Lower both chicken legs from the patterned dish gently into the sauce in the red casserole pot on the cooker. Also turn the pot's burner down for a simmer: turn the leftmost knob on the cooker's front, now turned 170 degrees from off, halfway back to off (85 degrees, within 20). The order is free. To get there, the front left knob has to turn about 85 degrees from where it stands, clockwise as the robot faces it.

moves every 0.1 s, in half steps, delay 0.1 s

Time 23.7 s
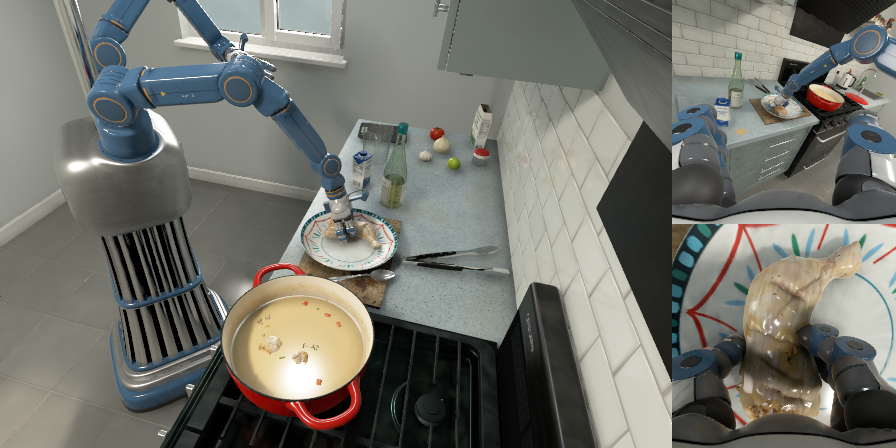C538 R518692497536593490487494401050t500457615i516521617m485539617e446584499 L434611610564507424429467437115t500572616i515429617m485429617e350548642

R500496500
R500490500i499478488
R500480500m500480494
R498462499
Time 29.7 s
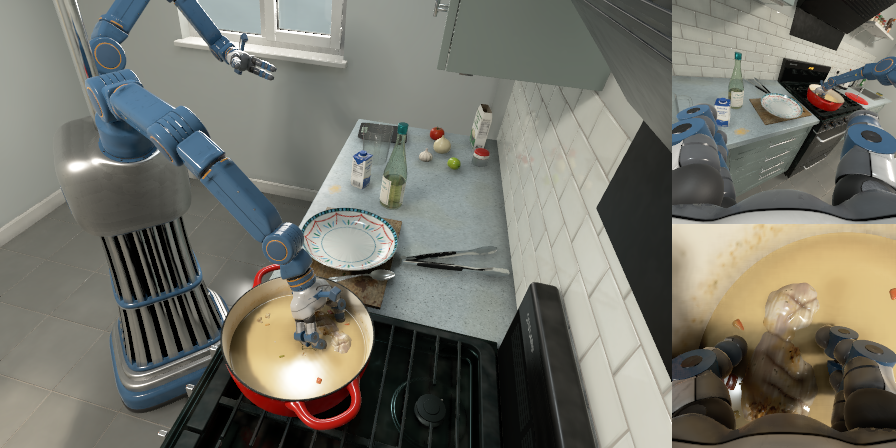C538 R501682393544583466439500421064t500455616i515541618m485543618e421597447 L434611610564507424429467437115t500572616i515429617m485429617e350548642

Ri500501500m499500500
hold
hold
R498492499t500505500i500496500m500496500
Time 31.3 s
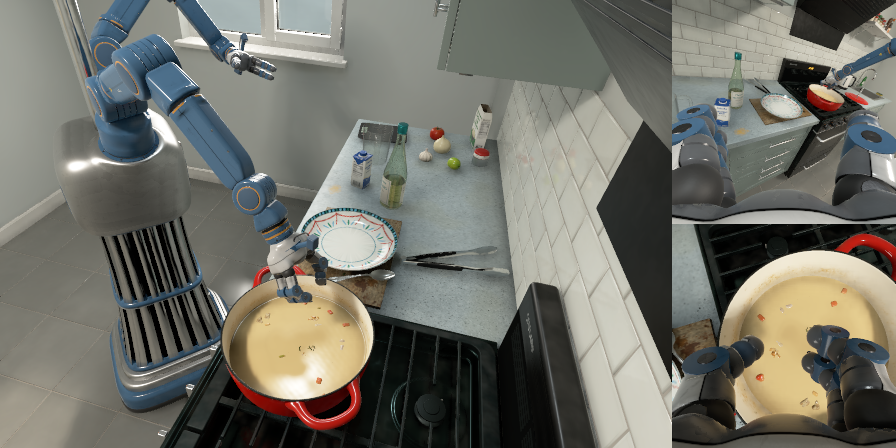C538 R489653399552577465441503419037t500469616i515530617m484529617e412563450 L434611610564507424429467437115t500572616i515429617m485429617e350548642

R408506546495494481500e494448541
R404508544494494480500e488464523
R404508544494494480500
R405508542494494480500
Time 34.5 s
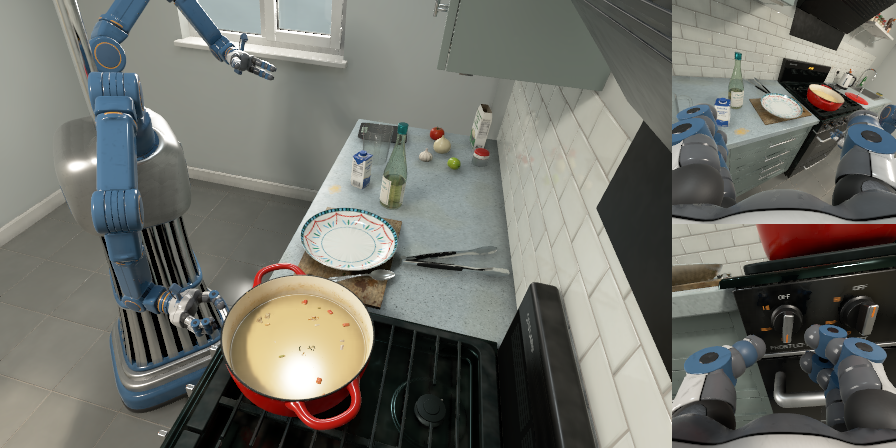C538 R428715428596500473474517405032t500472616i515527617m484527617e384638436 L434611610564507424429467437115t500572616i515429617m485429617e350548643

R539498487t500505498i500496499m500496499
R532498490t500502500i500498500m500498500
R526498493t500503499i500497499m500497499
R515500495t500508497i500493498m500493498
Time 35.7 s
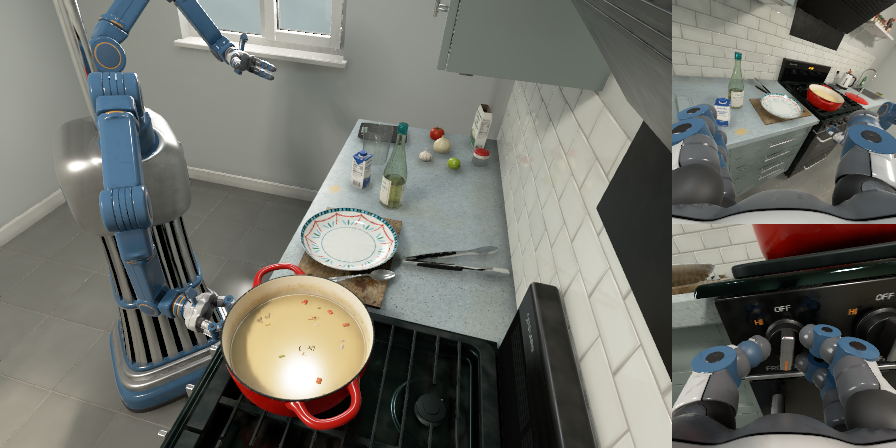C538 R438714425596500473474517405023t500477616i515523617m485522617e388637436 L434611610564507424429467437115t500572616i515429617m485429617e350548643

Rt500505500i500494500m500495500
R500500500t500506500i500494500m500495500
Rt500506500i500494500m500495500
Rt500506500i500499500m500494500
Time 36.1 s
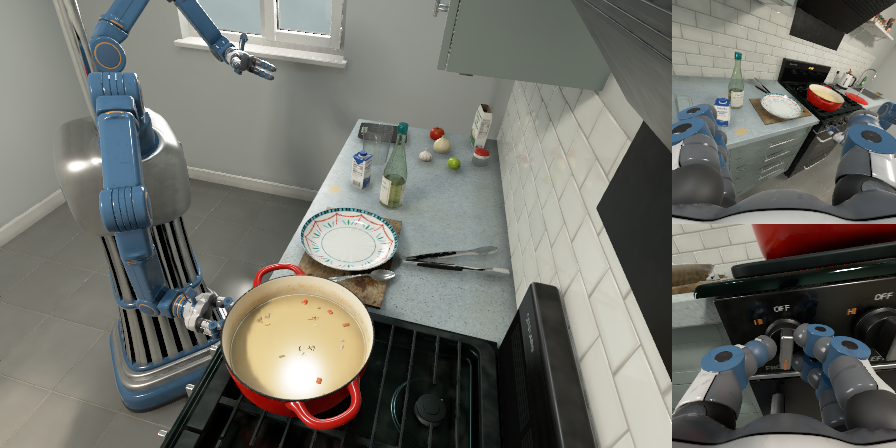C538 R438714425596500473474517405013t500482616i515518618m485518618e388637436 L434611610564507424429467437115t500572616i515429617m485429617e350548643

Rt500506500i500500499m500500499
Rt500509495i500491495m500492496
Rt500516487i500482490m500485490
R503500499503500499500t500520481i500477485m500479485
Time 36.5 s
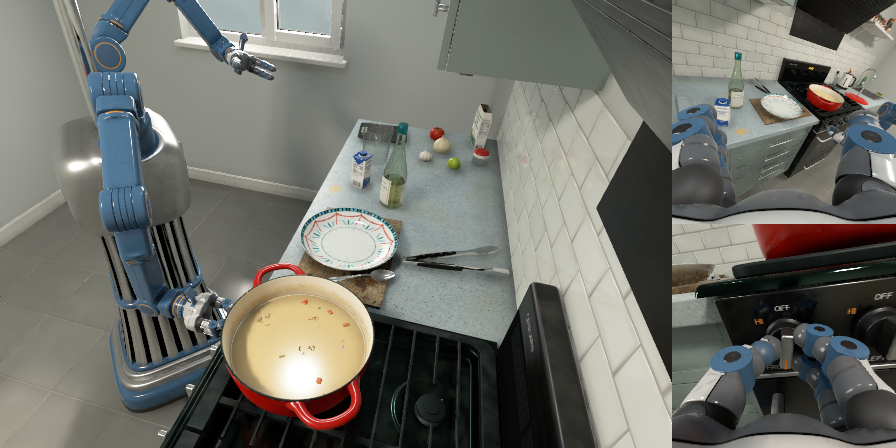C538 R438714425596500473474517405007t500487616i515517618m485517618e388637436 L434611610564507424429467437115t500572616i515429617m485429617e350548643

R502500501517500496500t500519483
R501500503532500490500t500520483i500479486m500480487
R499500502552500485500i499480487
R501500503568498481500
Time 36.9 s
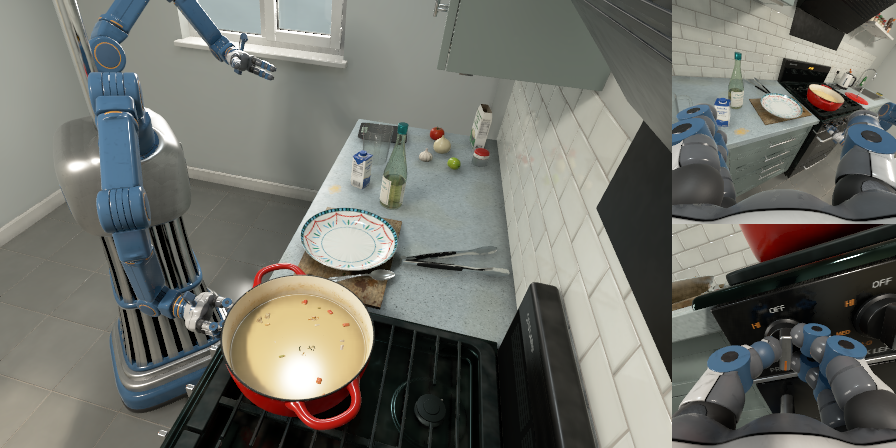C538 R438714424596500473475541412005t500487615i516515617m485516617e386637436 L434611610564507424429467437115t500572616i515429617m485429617e350548643

R500500504579498479500
R500500504586500476500
R501500506589500475500
R500500507586498476500
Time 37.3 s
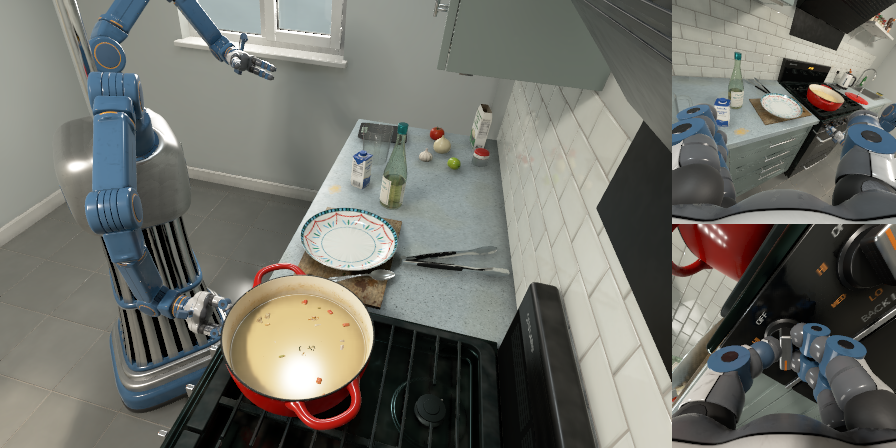C538 R438714424596500472484583447005t500487615i516515617m485516617e383637435 L434611610564507424429467437115t500572616i515429617m485429617e350548643

R500498507578498478500
R502498508567498480500
R502498508550498484500
R501498510533500488500
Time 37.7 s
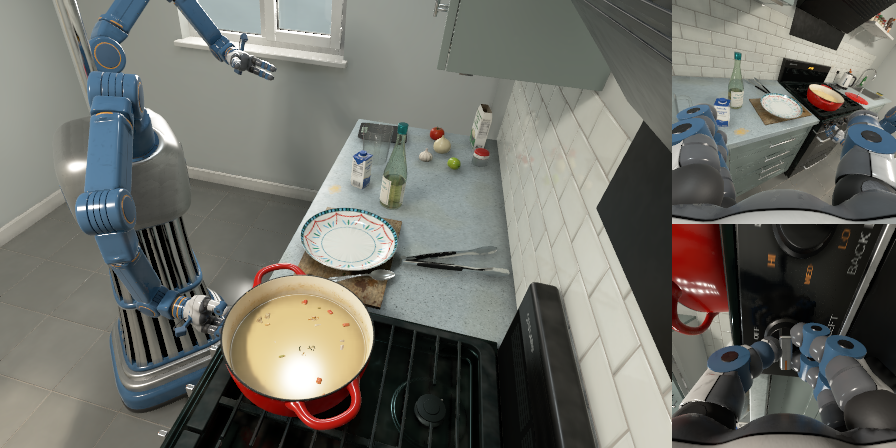C538 R438715424596501473500600501005t500487615i516514617m486516617e378637434 L434611610564507424429467437115t500572616i515429617m485429617e350548643

R501496510518500494500
R501496510507498497500
hold
hold
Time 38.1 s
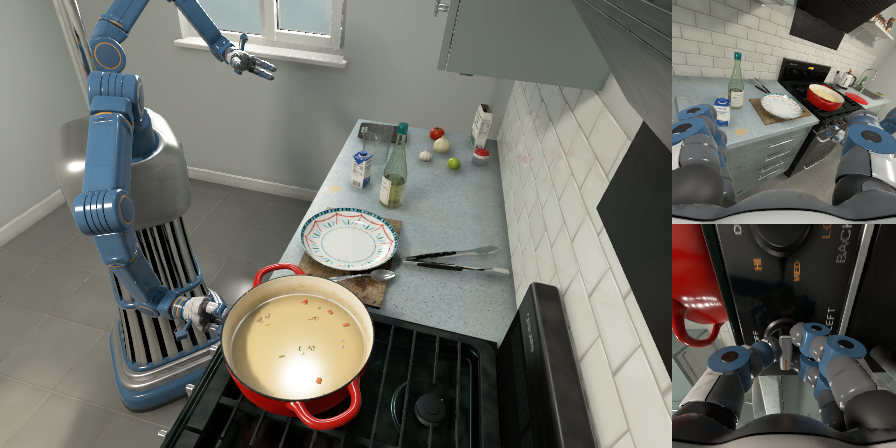C538 R438715424596501473502600508005t500487615i516514617m486516617e377637434 L434611609564507424429467437115t500572616i515429617m485429617e350548643

Rt500515489i498485491m498484491
Rt500506496i499494497m499494497
Rt500499500i500501500m500501500
Rt500499500
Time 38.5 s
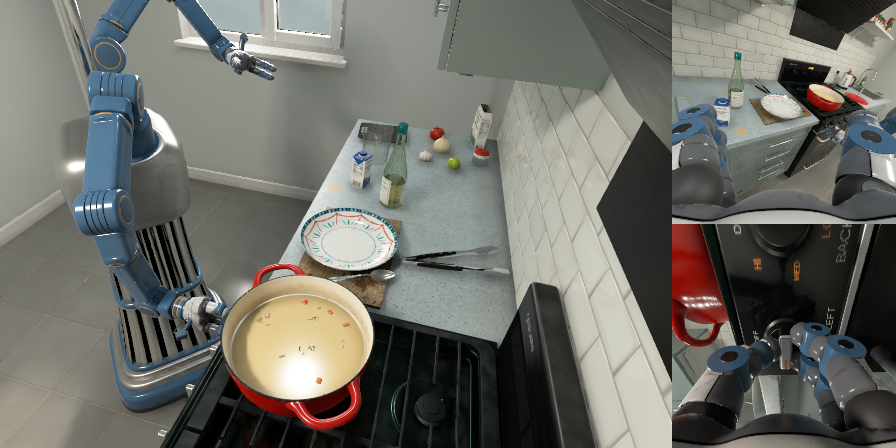C538 R438715424596501473502600509007t500486615i517515618m486517618e377637434 L434611610564507424429467437115t500572616i515429617m485429617e350548643

Rt500499500i499501500m499501500
R502498504t500498499i499502499m499501499
Rt500493500i498505499m498505499
Rt500487500i498512499m498511499
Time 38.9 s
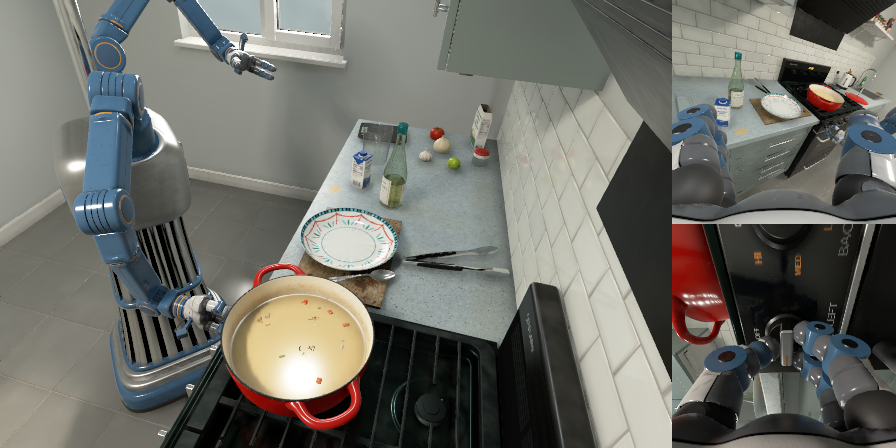C538 R438714425596500473502600509013t500483615i517518617m487520617e377638434 L434611610564507424429467437115t500572616i515429617m485429617e350548643

Rt500487501i498513499m498513499
Ri499509500m499507500
Ri499504501
Rm500500501
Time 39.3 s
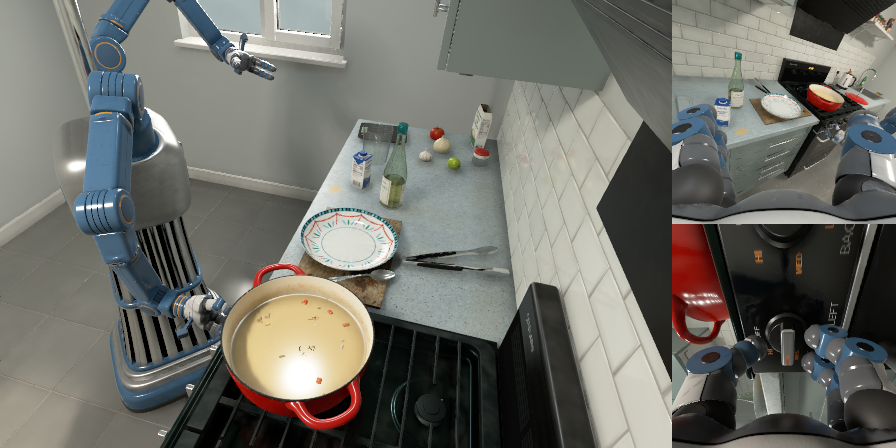C538 R438714425596500473503600509034t500472616i515528617m485529617e377638434 L434611610564507424429467437115t500572616i515429617m485429617e350548643

hold
R493498500t500499500m500499500
R483498504
R471500508
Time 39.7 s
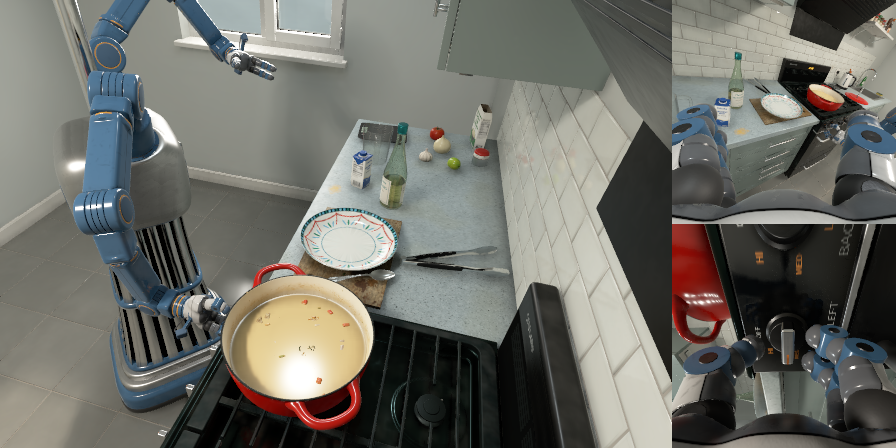C538 R437714425596500473503600509036t500470616i515529618m485529617e377638434 L434611610564507424429467437115t500572616i515429617m485429617e350548643

R457500513
R440500517
R429500520e472502496
R426500520
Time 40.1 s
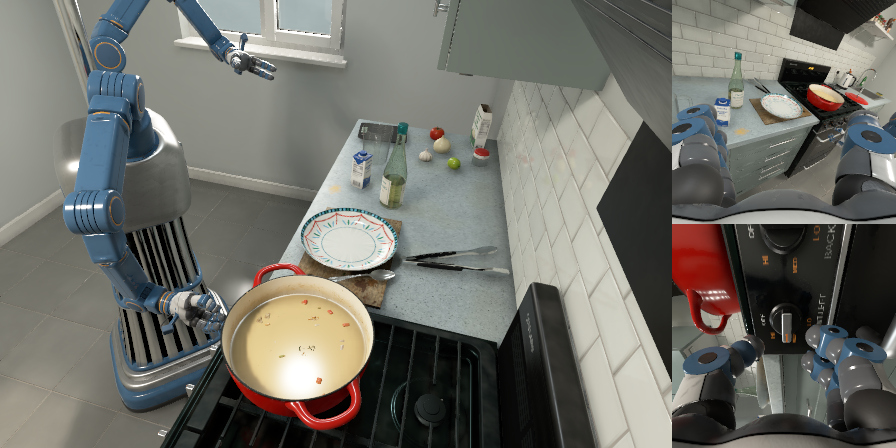C538 R424714429596500473502600509036t500470616i515529618m485529617e371638433 L434611610564507424429467437115t500572616i515429617m485429617e350548643

R430500518
R446500516
R466500509
R485500505
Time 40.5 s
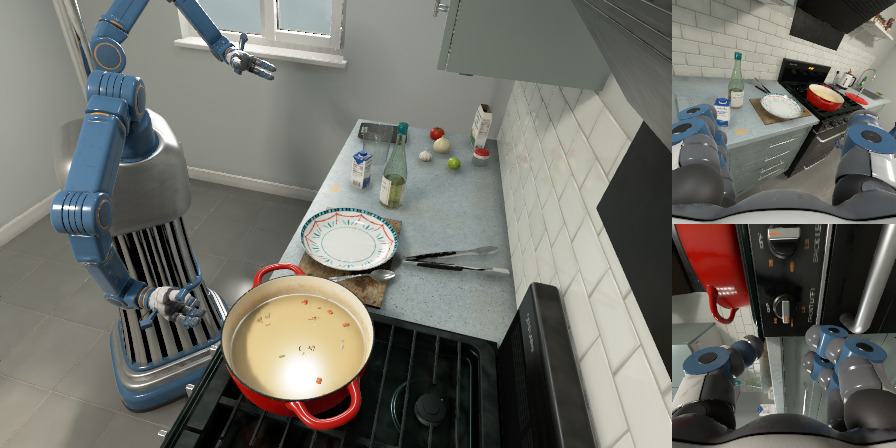C538 R413714432596500473502600509036t500470616i515529618m485529617e366638433 L434611610564507424429467437115t500572616i515429617m485429617e350548642

hold
hold
hold
hold
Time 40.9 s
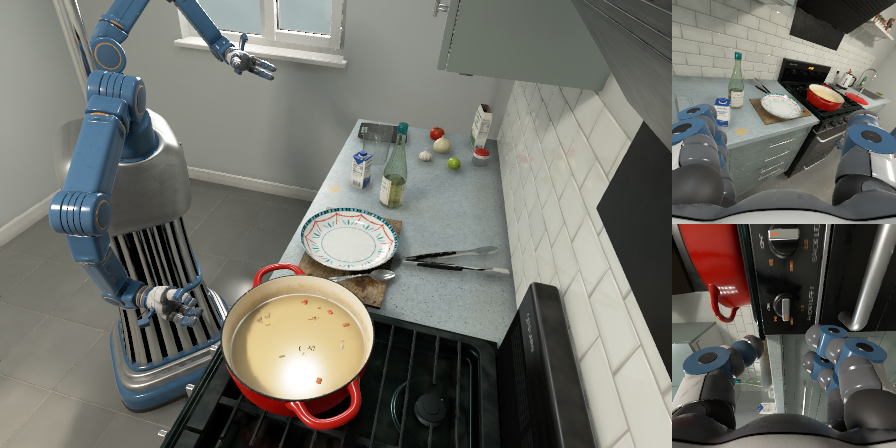C538 R412714432596500473502600509036t500470616i515529618m485529617e365638433 L434611610564507424429467437115t500572616i515429617m485429617e350548642

hold
hold
hold
hold
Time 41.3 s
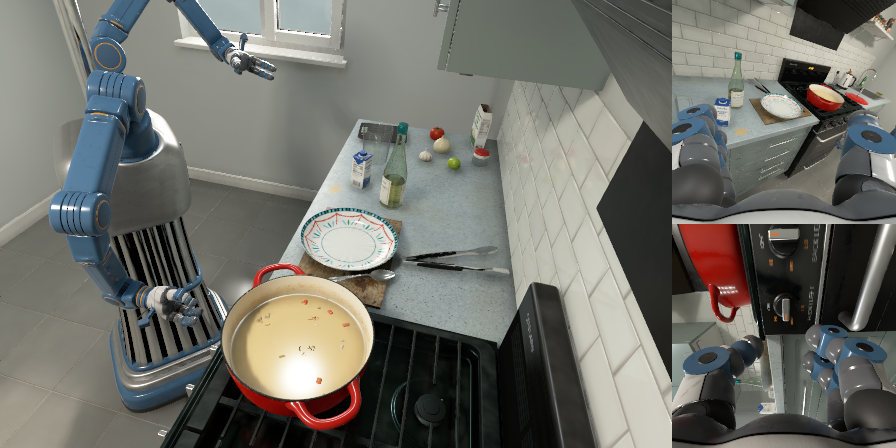C538 R412714432596500473503600509036t500470616i515529618m485529617e365638433 L434611610564507424429467437115t500572616i515429617m485429617e350548642

hold
hold
hold
hold
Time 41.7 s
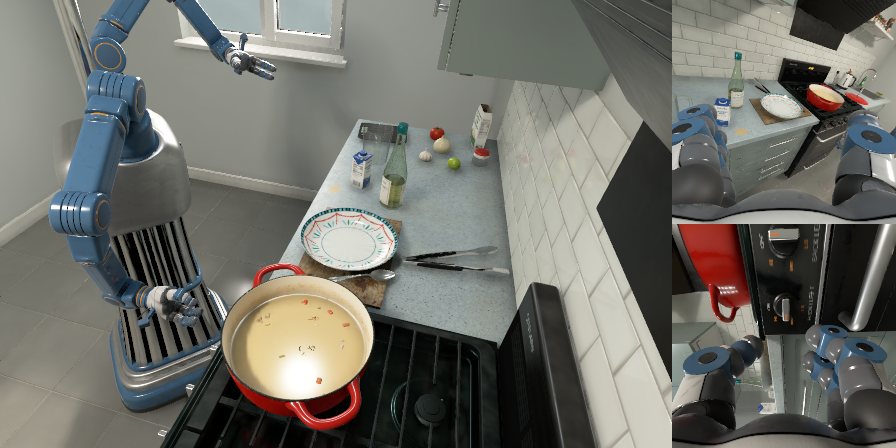C538 R412714432596500473503600509036t500470616i515529618m485529617e365638433 L434611610564507424429467437115t500572616i515429617m485429617e350548642

hold
hold
hold
hold
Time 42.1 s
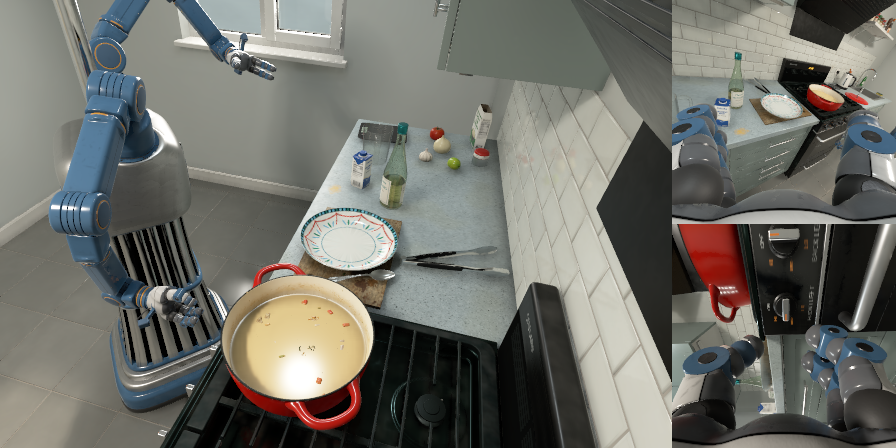C538 R412714432596500473503600509036t500470616i515529618m485529617e365638433 L434611610564507424429467437115t500572616i515429617m485429617e350548642

done
